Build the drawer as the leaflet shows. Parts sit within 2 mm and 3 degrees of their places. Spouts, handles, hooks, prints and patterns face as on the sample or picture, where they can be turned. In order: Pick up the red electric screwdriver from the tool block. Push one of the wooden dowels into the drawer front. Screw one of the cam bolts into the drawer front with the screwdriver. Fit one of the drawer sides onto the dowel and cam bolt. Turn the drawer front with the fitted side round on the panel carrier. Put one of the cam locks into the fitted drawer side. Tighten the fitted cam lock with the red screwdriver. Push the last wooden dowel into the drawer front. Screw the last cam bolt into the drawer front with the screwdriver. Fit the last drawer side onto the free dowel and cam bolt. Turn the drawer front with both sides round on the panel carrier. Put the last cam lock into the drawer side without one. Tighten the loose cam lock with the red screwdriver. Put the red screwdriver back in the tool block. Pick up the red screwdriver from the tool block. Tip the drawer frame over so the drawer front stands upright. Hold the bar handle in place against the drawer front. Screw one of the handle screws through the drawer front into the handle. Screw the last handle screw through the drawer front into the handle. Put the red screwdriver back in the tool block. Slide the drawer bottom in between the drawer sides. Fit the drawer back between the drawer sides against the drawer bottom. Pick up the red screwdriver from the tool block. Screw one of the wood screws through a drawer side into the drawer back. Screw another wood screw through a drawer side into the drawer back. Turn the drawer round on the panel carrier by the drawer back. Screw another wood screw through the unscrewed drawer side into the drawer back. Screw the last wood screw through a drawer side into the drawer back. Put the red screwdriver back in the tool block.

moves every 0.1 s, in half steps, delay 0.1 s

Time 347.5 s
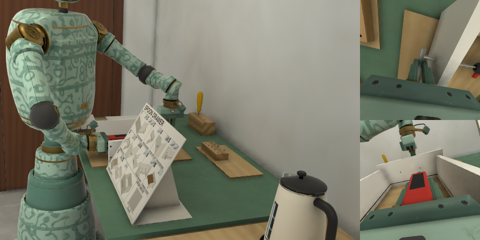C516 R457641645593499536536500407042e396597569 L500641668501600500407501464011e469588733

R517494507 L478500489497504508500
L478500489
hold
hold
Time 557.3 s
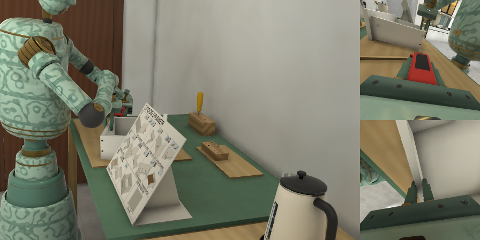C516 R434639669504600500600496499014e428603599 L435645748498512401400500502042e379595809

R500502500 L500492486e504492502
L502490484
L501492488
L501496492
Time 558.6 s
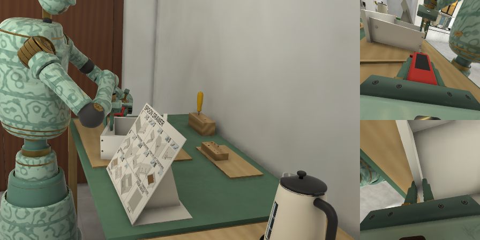C516 R434639669504600500600496499014e428603599 L435644745498512401400500502042e379594809

L499500494
L501498494
L501498494
L501498494
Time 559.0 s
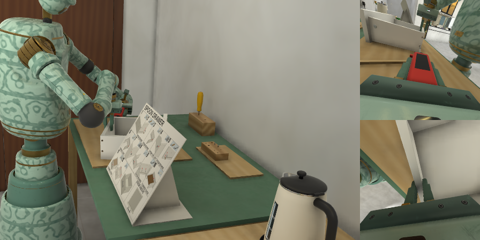C516 R434639669504600500600496499014e428603599 L435644743498512401400500502042e379595809

L499500492
L499500490
L499500490
L499498492
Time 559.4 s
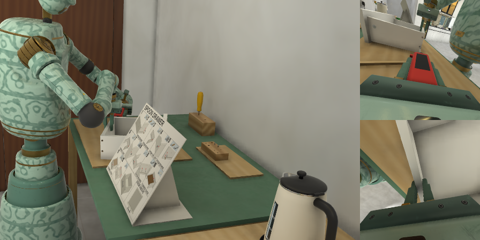C516 R434639669504600500600496499014e428603599 L435645742498512401400500502042e379595809

L499498492
L499498490
L499500490
L499500490
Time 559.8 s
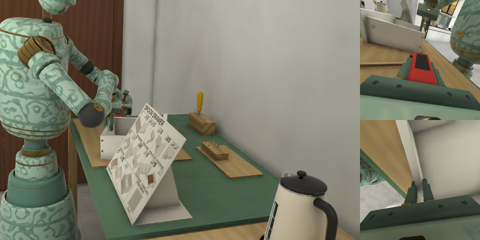C516 R434639669504600500600496499014e428603599 L435645740498512401400500502042e379595809

L499498490
R500500500 L500498500
hold
hold
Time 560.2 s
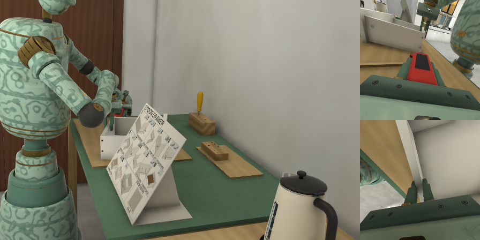C516 R434639669504600500600496499014e428603599 L435645740498512401400500502042e379596808

hold
hold
hold
R500500502 L500498498
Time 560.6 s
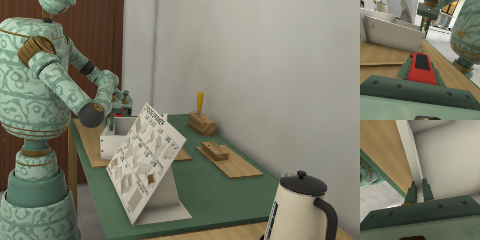C516 R434639669504600500600496499014e428603599 L435645740498512401400500502042e379596808

R500502504 L498498496
R499502506 L499498494
R499504508 L499498492
R501504512 L499498490
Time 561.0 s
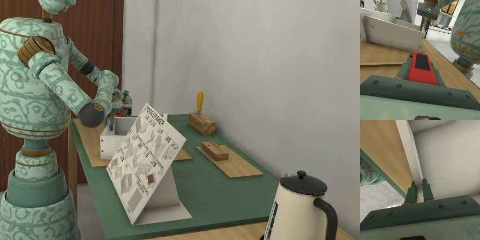C516 R434639669504600500600496499014e428603599 L435645739498513401400500502042e379596808

R500506514 L501498488
L499498488
hold
hold
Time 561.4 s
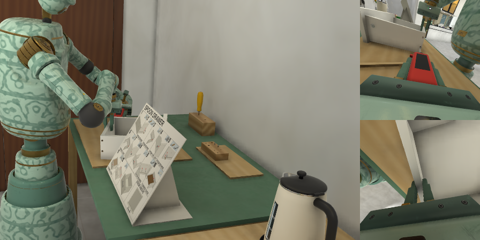C516 R434639669504600500600496499014e429603599 L435645739499514401400500501042e379595809

hold
L497498488
L498498486
L498498484
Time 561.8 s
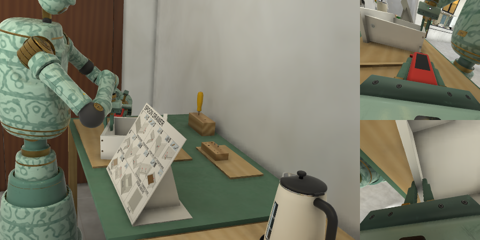C516 R434639669504600500600496499014e429603599 L435645739499514401400500501042e379595809

hold
hold
hold
L498500484
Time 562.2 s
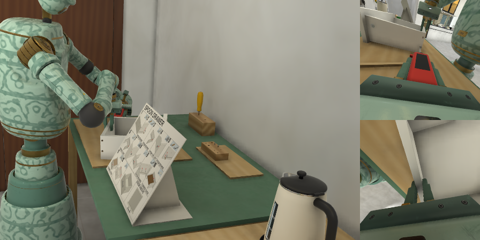C516 R434639669504600500600496499014e429603599 L435645739499513401400500501042e379595809

hold
hold
hold
R500506516 L498500482
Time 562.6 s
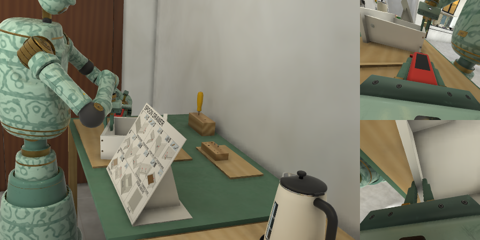C516 R434639669504600500600496499014e429603599 L435645739499513401400500501042e379596808

L499500478
R500506520 L499500476
R500506522 L499500474
hold
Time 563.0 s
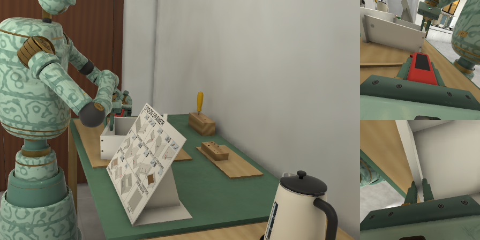C516 R434639669504600499600496498014e429603600 L435645738499513401400500501042e379596808

L499502474
hold
hold
hold
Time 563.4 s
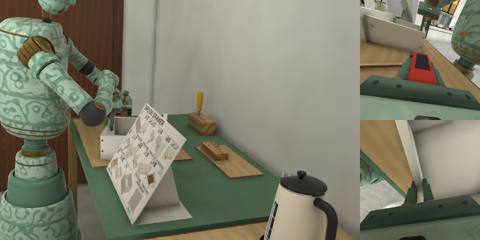C516 R434639669504600498600496498014e430602600 L435645738499513401400499501042e380596808

hold
hold
L497500475
L497500473
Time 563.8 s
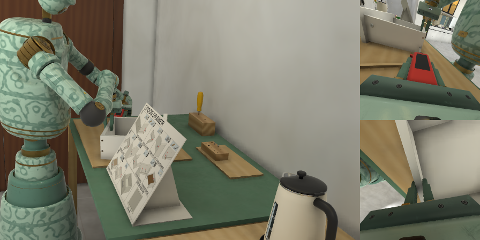C516 R434639669504600498600496498014e430602600 L435645738499513401400499501042e380596808

L497502472
L499502472
L497502470
hold
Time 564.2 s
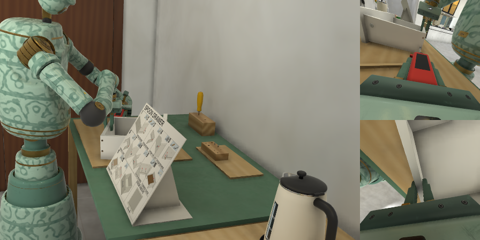C516 R434639669504600498600496498014e430602600 L435645737499513401400499501042e379596808

L497502470
hold
hold
L497502470
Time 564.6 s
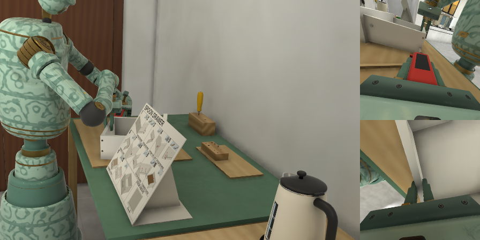C516 R434639669504600498600496498014e430602600 L435645737499513401400499501042e379596808

L497502470
L497502470
L497502470
L497502470
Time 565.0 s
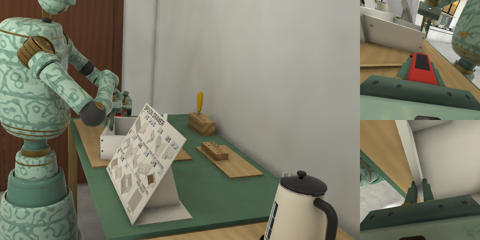C516 R434639669504600498600496498014e430602600 L435645737499513401400499501042e379597808

L497502470
L497502470
L498502468
hold
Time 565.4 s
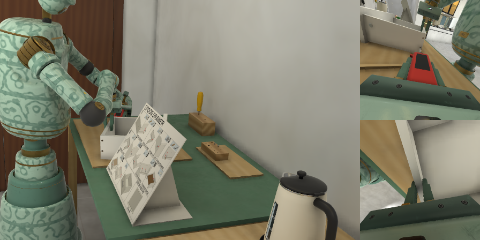C516 R434639669504600498600496498014e430602600 L435645736499512401400499501042e380597808

hold
hold
hold
L497502470
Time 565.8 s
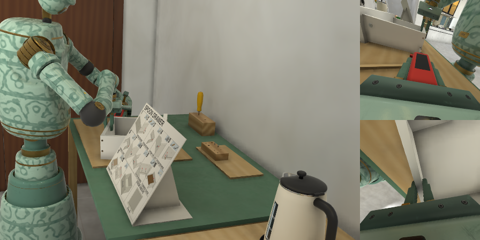C516 R434639669504600498600496498014e430602600 L435645736499512401400499501042e380597808

L497502470
L498502468
hold
hold
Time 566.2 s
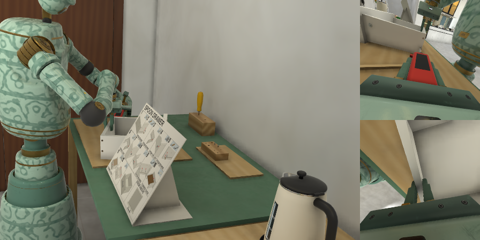C516 R434639669504600498600496498014e430602600 L435645736499512401400499501042e380597808

hold
hold
L497502470
L497502470
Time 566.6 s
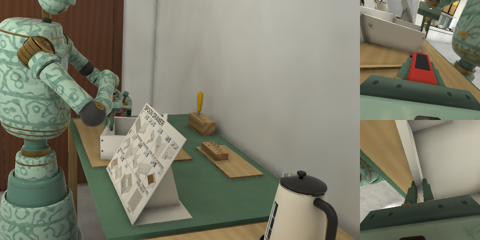C516 R434639669504600498600496498014e430602600 L435645735499512401400499501042e380597807

L497502470
hold
L497502470
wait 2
R500502516 L497502475
R501500510 L498500482
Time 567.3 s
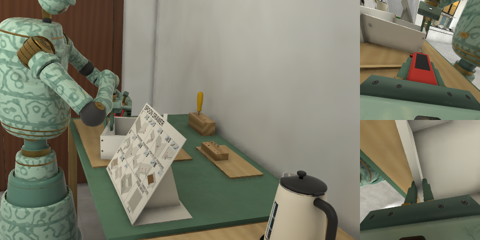C516 R434639669504600498600496498014e430602600 L435645735499512401400498501042e380597807

R502498504 L498500486
R502496500 L497498492
R500494500 L498498500
R500494502 L499496510
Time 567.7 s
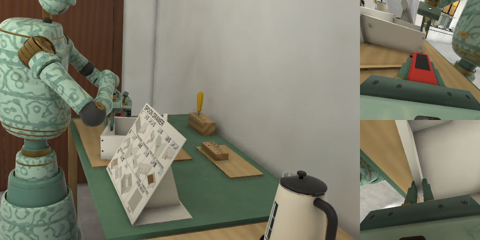C516 R434639669504600498600496499014e429602599 L435645735499512401400499501042e379597808

hold
hold
hold
L498496518
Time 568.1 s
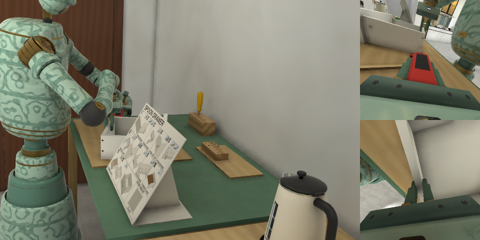C516 R434639669504600498600496499014e429602599 L435645736498512401400500502042e379597808

L496490536
L483476542502504502500
L471464539502506504500
L463458528502508504500
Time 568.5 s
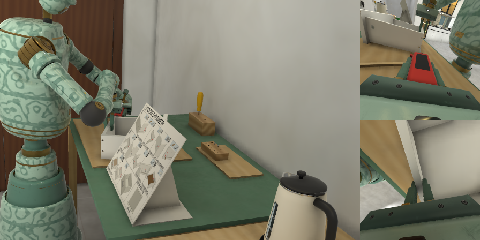C516 R434639669504600498600496499014e430602599 L433643742497513401400499503042e378594810

L460456518502508504500
L467462510502508504500
L475472507502506504500
L487486505
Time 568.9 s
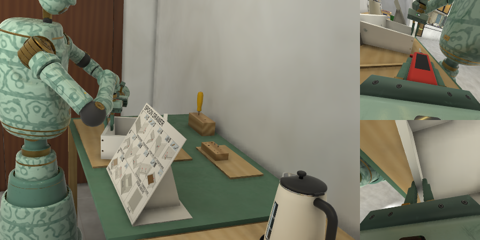C516 R434639669504600498600496499014e429602599 L426634747491514401400496508042e372586815

L496494502
hold
hold
R503492510504508498500
R504490519504514498500
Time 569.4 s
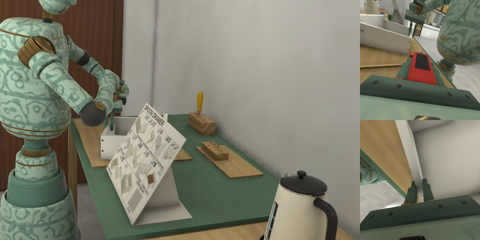C516 R434639669504600499600496499014e429602599 L424633747490515402401495509042e372585816

R507490529504524498500
R508492537502532496500
R511488542502536496500
R513488542502536496500
